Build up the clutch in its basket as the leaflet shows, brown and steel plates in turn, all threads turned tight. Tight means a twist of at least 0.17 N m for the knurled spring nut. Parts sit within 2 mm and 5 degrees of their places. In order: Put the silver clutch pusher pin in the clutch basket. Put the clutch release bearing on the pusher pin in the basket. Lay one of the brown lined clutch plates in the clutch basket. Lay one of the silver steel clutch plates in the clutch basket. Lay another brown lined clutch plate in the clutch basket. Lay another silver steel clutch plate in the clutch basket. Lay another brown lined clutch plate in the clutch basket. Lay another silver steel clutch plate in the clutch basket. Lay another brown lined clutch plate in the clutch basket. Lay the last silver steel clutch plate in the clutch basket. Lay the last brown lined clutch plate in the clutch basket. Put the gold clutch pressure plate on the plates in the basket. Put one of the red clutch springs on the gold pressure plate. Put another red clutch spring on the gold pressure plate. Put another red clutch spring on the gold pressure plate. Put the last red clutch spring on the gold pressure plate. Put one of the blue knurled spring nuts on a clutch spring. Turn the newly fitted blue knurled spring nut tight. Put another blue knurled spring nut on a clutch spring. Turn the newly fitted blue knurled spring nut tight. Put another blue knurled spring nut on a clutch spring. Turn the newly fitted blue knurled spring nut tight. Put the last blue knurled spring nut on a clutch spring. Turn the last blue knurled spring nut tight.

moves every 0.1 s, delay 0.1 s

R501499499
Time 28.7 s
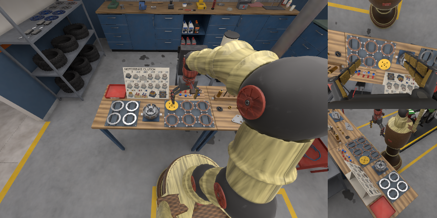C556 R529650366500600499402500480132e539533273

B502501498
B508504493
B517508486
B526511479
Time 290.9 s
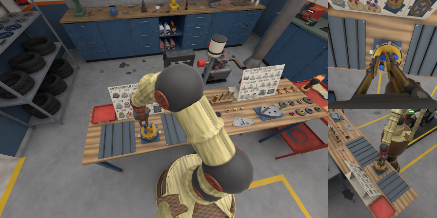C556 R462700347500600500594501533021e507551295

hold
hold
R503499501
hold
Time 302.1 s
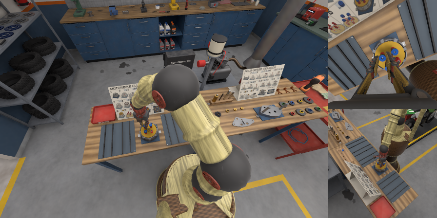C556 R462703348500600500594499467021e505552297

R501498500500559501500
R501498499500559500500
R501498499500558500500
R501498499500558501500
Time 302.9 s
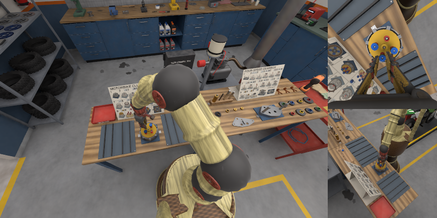C556 R462703348500600500457500410021e506552297

R501498499500558501500
R501498498500559501500
R501498498499559501500
R501498498499558501500
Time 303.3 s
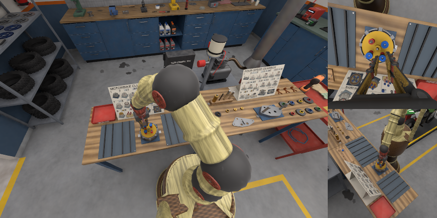C556 R462703348501600500404501471021e506552296

R501498498499558501500
R501498498500558501500
R501498498500559501500
R501498498500559501500
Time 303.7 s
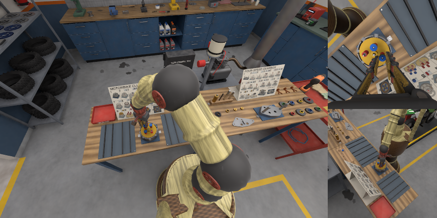C556 R462703348501600500414501551021e506552296

R501498498500558501500
R500498498500558501500
R500498498500559501500
R500498498500559501500
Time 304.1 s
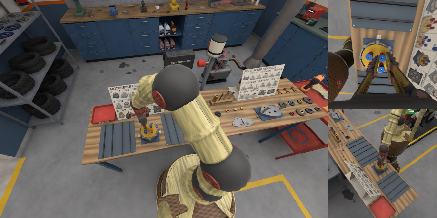C556 R462703347501600500480500598021e505552296

R500498499500558501500
R500498499500546501500
R500498499500524501500
hold
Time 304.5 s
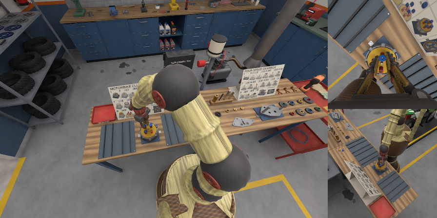C556 R462703348500600500549500587021e505552297

hold
R500498499500500500510
R500498499500500500506
hold
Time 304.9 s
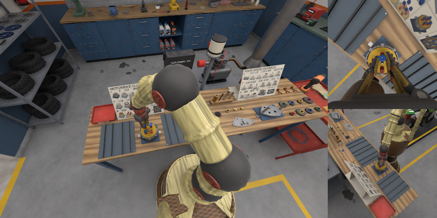C556 R462703348501600500551500586021e505552297

R500498499500499501500
R502498499500498501500
R503495499500490500500
R502491499500479500500
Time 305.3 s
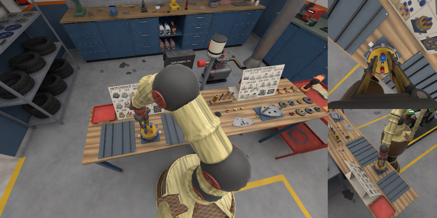C556 R462703348500600500549500587027e506552297

R501492499500461500500
R501496499500447500500
R501499499500440500500
R501499500500438500500
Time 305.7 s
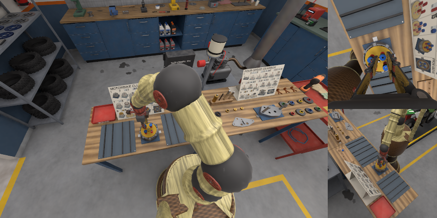C556 R462701348500600500492500600027e506551296

R502499500500438500500
R502498499500438500500
R502498499500438500500
R501498499501438500500
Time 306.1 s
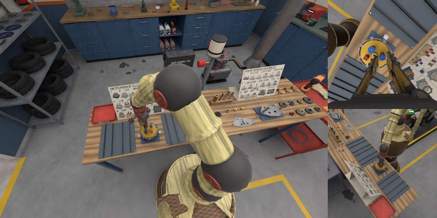C556 R462701348500600500418500557027e507551296

R501498500501438500500
R501498499500438500500
R502498500500438500500
R502499500500438500500
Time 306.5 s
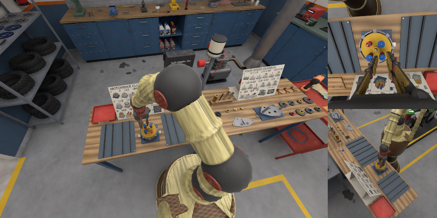C556 R462701348500600500404500472027e507551296

R501499499500438500500
R500498499500438500500
R500498499501438500500
R501498499501439500500
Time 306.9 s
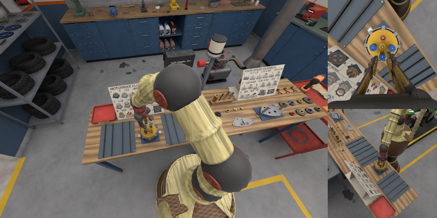C556 R462701348500600499461499408027e507551296

R502499499501439500500
R501498499500438500500
R501498499500438500500
R501498499501438500500
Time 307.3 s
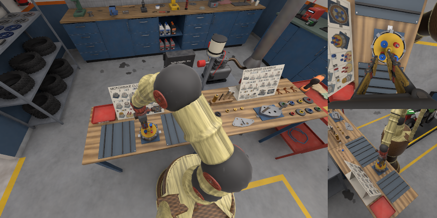C556 R462701348500600499546499411027e507551296

R501499499501438500500
R501498499500438500500
R501498499500438500500
R501499499501441500500
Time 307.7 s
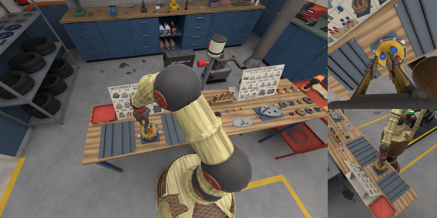C556 R462701348500600499598500480027e506551296

R502502499501453500500
R502505499500468500500
R501504499500484500500
hold
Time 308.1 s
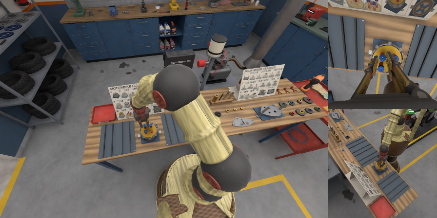C556 R462703348500600500592500539027e506552297

R501498499
R502498499500500500500
hold
R501498499500500500485
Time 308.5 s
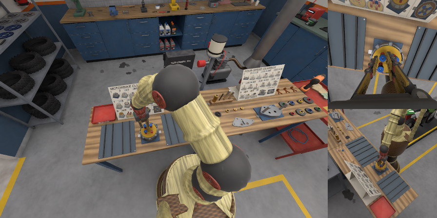C556 R462703348500600500592500540027e506552297

hold
hold
hold
hold
hold
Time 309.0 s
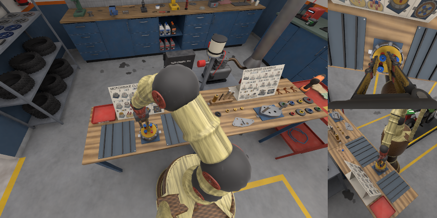C556 R462703348500600500592500540024e506552297

hold
hold
hold
hold
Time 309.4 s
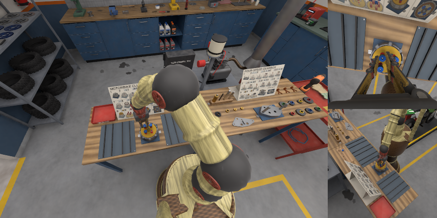C556 R462703348501600500592500540021e505552296

R501498499500504501500
R501498499500522501500
R501498499500543501500
R500498499499554501500
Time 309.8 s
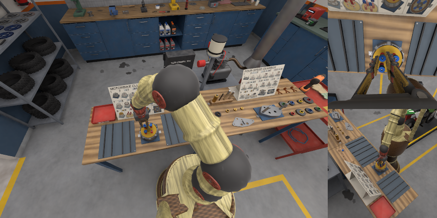C556 R462703348500600500598500521021e506552297

R500498499499557501500
R500498499500557501500
R501498499500557501500
R501498499500557501500
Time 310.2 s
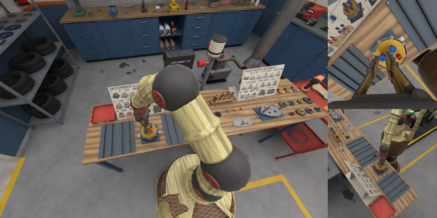C556 R462703348500600500583500445021e505552297

R501498499500557501500
R501498499500557501500
R501498499500557501500
R501498499500557501500
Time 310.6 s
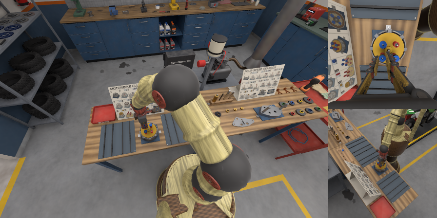C556 R462703348500600500517500401021e506552297

R501498499500557501500
R501498499500556501500
R501498499499556501500
R501498499499557501500
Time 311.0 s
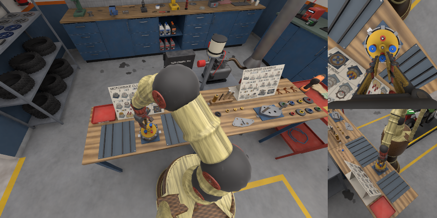C556 R462703348500600500441500420021e506552297

R501498499500557501500
R501498499500556501500
R501498499500556501500
R501498499499557501500
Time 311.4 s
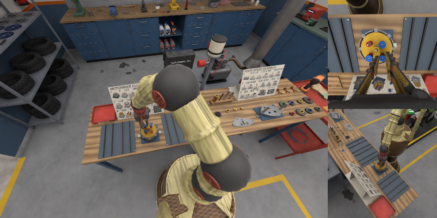C556 R462703348500600500401500487021e506552297

R501498499500557501500
R501498499500557501500
R501498499500556500500
R501498499500556501500
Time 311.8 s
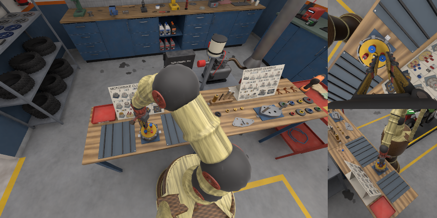C556 R462703348500600500423500563021e506552297

R501498499500557501500
R501498499500557501500
R501498499500556500500
R501498499500556500500
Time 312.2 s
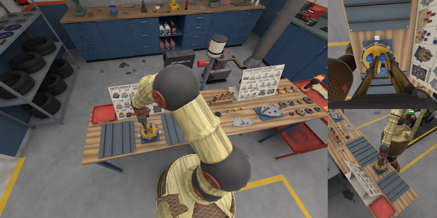C556 R462703348500600500492500600021e506552297

R501498499500553500500
R501498499500535500500
hold
hold
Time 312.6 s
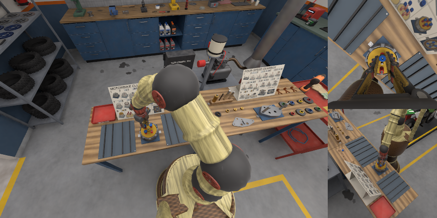C556 R462703348500600500550500586021e506552297

hold
R501498499500500500510
R501498499500500501506
hold
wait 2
